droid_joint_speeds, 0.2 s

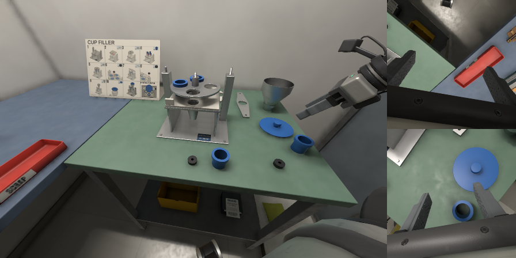R joints 129 115 -91 121 -80 97 -8, 296 -455 144, 49 16 -85, 31 -95 0, 68. L joints -14 143 63 94 -32 111 -127, 287 184 357, 0 0 -100, 0 100 0, 110. Torso joints 307. Base. Head -22 40. Camera 119 -31 340, 71 -28 -64, -37 -93 0

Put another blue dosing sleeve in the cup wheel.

[-0.22, 0.47, -0.15, 0.17, -0.28, 0.00, -0.21, 0.38, 0.00, 0.01, 0.00, -0.01, 0.00, 0.00, 0.00, 0.00, -0.001, 0.000, 0.000, 0.00, 0.00, 0.00]
